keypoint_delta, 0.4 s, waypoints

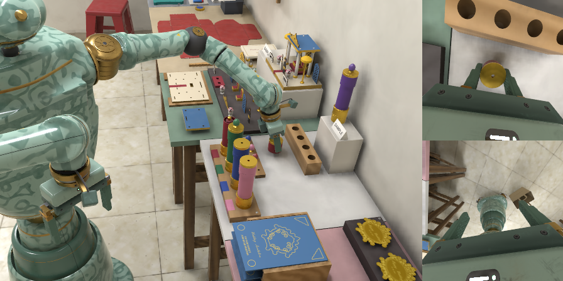R -235 657 572, 0 100 0, -66 0 -75, 110. L 257 903 1151, 26 97 4, 17 0 -99, 46. Base. Camera 941, 2 61 79, 100 -4 0

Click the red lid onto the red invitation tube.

R499500500501499500501499500 L439368487461507503464507485 B500500500
